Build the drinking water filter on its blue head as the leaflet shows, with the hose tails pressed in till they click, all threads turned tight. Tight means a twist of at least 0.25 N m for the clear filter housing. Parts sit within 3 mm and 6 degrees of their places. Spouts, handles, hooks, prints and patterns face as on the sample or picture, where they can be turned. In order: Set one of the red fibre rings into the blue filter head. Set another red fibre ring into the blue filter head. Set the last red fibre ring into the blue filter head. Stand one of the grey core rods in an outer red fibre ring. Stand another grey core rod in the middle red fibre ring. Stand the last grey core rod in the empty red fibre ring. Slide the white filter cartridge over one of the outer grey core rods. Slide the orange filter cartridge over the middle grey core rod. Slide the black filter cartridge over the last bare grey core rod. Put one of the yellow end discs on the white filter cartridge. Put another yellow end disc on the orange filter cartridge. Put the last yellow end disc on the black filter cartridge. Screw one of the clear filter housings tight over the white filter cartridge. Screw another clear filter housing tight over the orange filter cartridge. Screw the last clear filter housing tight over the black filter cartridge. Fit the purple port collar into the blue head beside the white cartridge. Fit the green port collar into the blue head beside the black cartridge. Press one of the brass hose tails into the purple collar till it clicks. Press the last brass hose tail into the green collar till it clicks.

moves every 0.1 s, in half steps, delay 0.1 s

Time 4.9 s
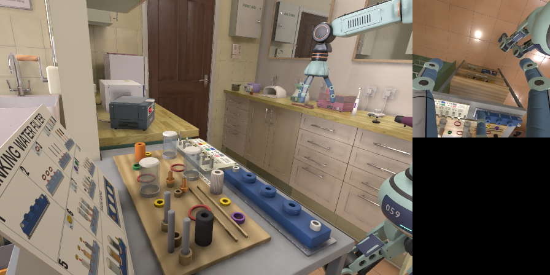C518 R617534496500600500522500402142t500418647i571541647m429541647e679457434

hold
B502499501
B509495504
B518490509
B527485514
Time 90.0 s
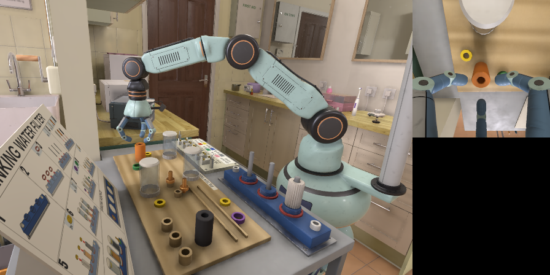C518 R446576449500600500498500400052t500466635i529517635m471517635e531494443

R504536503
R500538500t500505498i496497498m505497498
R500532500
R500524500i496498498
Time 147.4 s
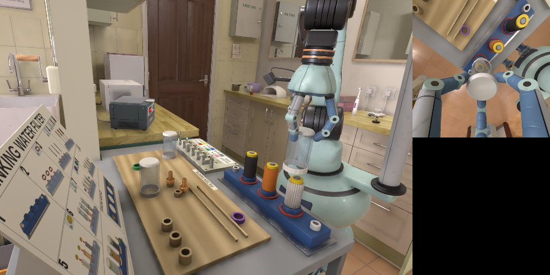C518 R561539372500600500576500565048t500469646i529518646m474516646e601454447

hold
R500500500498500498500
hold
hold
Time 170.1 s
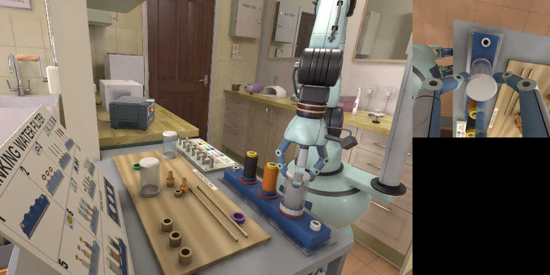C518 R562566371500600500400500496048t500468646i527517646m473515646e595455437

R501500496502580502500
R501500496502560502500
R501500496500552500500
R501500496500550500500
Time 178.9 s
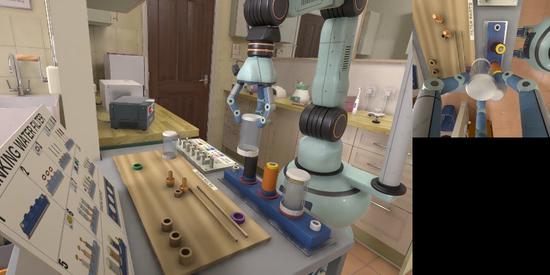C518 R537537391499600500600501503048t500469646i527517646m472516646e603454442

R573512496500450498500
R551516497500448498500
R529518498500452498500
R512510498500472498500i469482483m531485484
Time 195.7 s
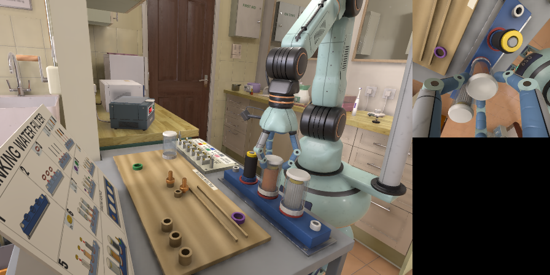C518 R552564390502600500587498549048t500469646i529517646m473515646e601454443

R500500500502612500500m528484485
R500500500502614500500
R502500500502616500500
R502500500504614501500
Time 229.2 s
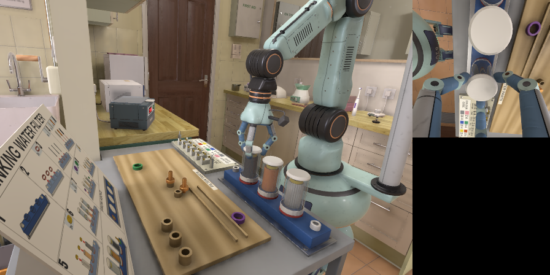C518 R542565409500600501400500500048t500469646i528517646m472515646e607454442

R498500498502614502500
R498500498502614502500
R498498498500614502500
R498500498500614502500
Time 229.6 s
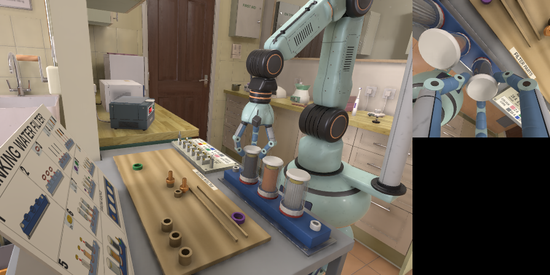C518 R542565409500600501436499577048t500469646i528517646m472516646e606454442

R498500498500616500500
R498498500500614500500
R498500500502612502500
R500500500502610502500t500517493i477487490m524488489
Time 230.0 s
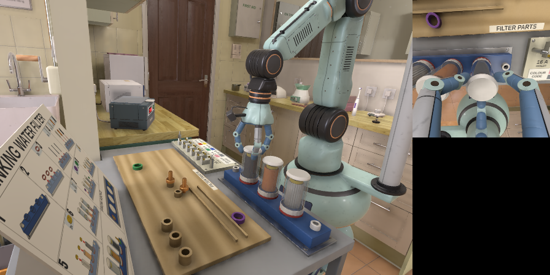C518 R542565409500600501516499599048t500469646i529517646m473516646e606454442

R500498500500584500500t500506499i491495498m508496498
R500498500500552500500t500499500i500501500m499500500
R500500500500524500500t500497500i502502500m497501500
Rt500495500i503503500m496502500
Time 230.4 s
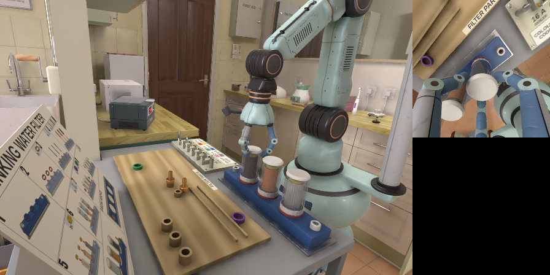C518 R542565409500600501571499570050t500468646i530517647m472517647e606454442

Rt500494500i504503500m495503500
Rm496502500
R500500500500492500500i501500500
R500500500500452500500
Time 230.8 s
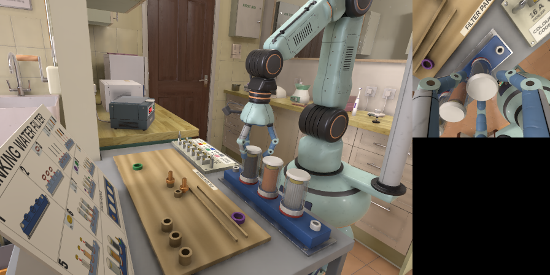C518 R542565409500600501573499568061t500462646i534520647m467519647e606454442

R500500500500408500500
R500500500500388498500
R500500500500384498500
R500500500498384498500
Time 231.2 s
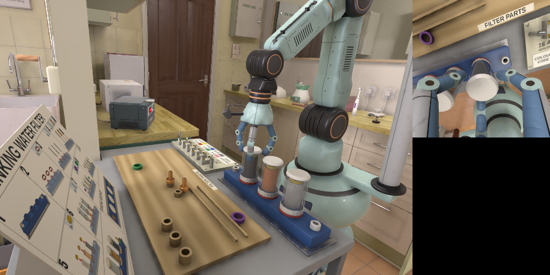C518 R542565409500600501524499597062t500461646i534520647m466520647e606454442

R500500502498384498500
R500500502500382498500
R500500500500384500500
R500500498498384498500
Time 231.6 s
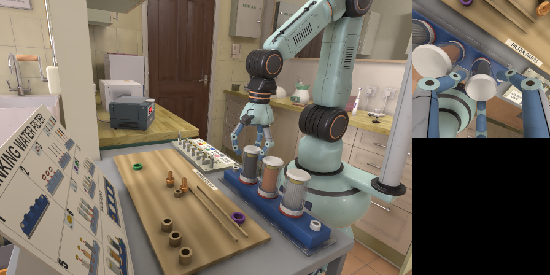C518 R542565409500600501440499580062t500461646i534520647m466520647e606454442

R500500500500384498500
R500500500500382498500
R500500500500384498500t500504500i496497500m504497500
R500500500500386498500
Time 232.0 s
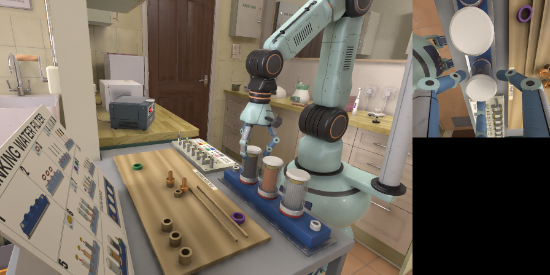C518 R542565409500600501400500504062t500461646i534520647m466520647e606454442

R500500500498390498500t500505500i495497500m504497500
R500500500498416500500t500504500i495498500m504498500
R500500500500450500500t500499500i495498500m500501500
R500498500500476500500t500501500i499499500m502500500
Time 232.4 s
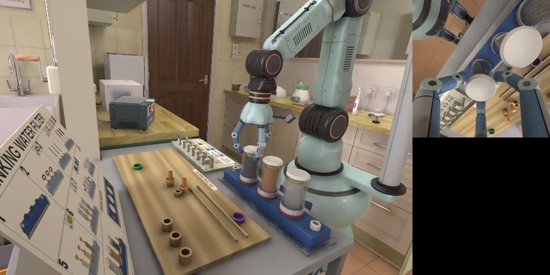C518 R542565409500600501425500434053t500465647i529517647m470517647e606454442

Rt500510497i489492495m513493495
R500500500t500520493i477486489m524486489
Rt500525490i470482483m530483484
R500500500500506500500i471483484m529484485
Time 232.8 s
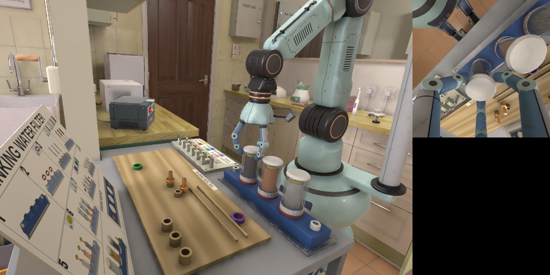C518 R542565409500600501432500426049t500467646i527516646m471516646e606454442

R500498500500542500500m529484486
R500498500502580500500t500523491
R500500500502596502500
R500500500500598502500
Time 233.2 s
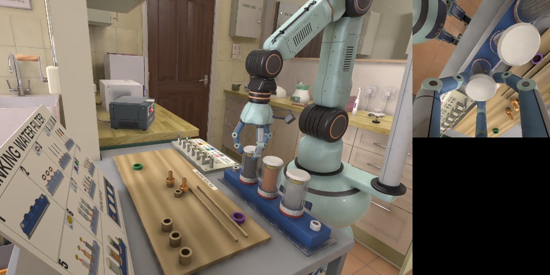C518 R542565409500600501413501450048t500467646i527516646m472516646e606454442

R500498500500600502500
R500498500500600502500
R500500498500600502500
R500500498500600500500
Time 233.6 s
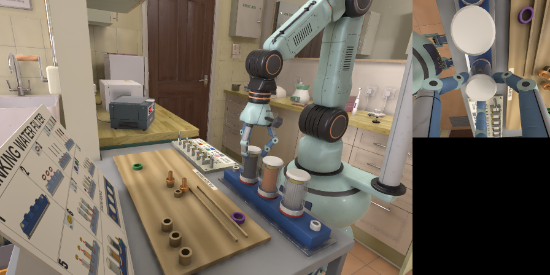C518 R541565409500600501401500513048t500468646i527516646m472516646e606454442

R500498498500600500500
R500498498500598502500
R500500498502578502500
R500498498502560502500
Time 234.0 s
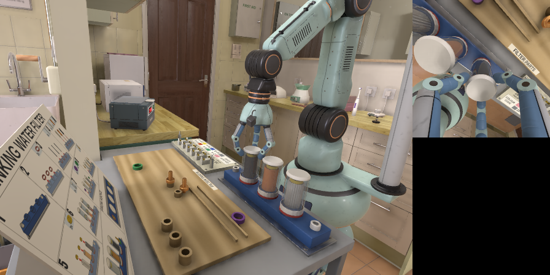C518 R541565409500600501443499582048t500468646i526517646m472517646e606454442

R500498498500552500500
R500500498500550500500
R500498498500550502500
R500498498500550502500
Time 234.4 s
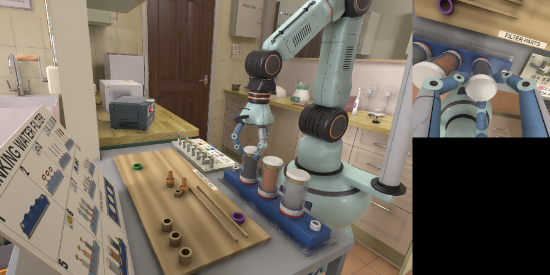C518 R541565409500600501482499598048t500468646i527517646m472517646e606454442

R500500498500552502500i471483485m527481485
R498500498500550500500i469485485m525479486
R496498497500538500500i467487484m522477486
R494498499502526500500i465490485m519476487
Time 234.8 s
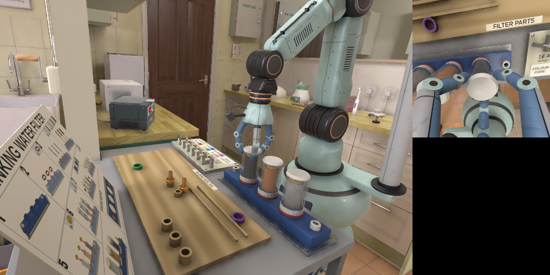C518 R542565409500600501519499598048t500468646i532513646m478521646e606454442

R500500500500490500500i463491483m518473487
Ri463493484m519472486
hold
hold
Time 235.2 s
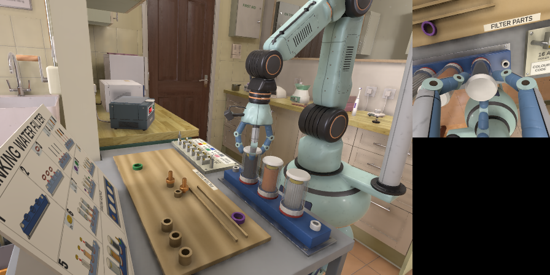C518 R542565409500600501519500598048t500468646i529513646m475520646e606454442

Ri465492484m521472485
R502500500500500500500
Ri465493484m521471485
R502500498
Ri465494484m521470485
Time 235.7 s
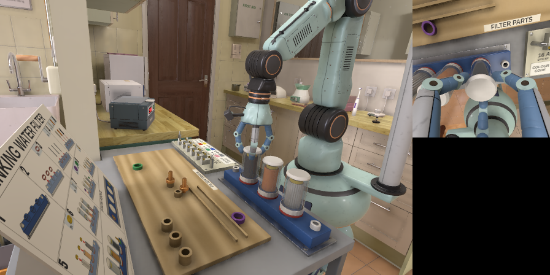C518 R541565409500600501518499598048t500468646i528514646m474520646e606454442

Rt500514496i479492492m516483492
R504500499t500502499i496499499m503497499
Rt500498500i501501500m499501500
R504500499t500496500i502502500m497501500
Rt500494500i505505500m493501500
Rt500494500i504506499m492500500
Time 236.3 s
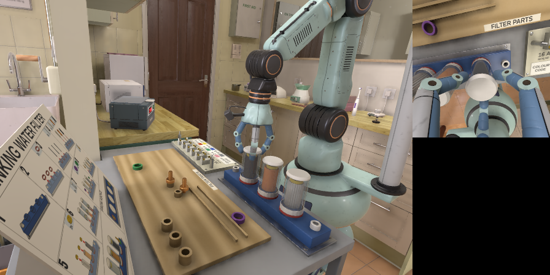C518 R542565409500600501519499598053t500465646i532514647m473522646e606454442

Rt500497501i503506500m494499501
Ri501503500m497499500
Rm499499500
Ri499499500
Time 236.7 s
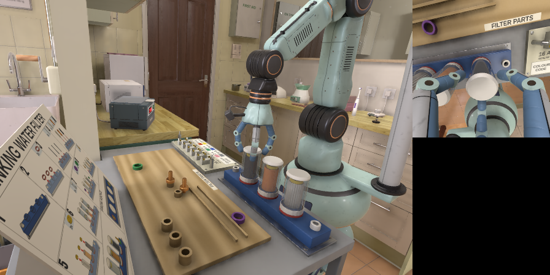C518 R542565409500600501519499598064t500461647i535520646m466520647e606454442

hold
Rt500499500
hold
R500492500
R500476500
R500462498500494500500
R499458496500478500500
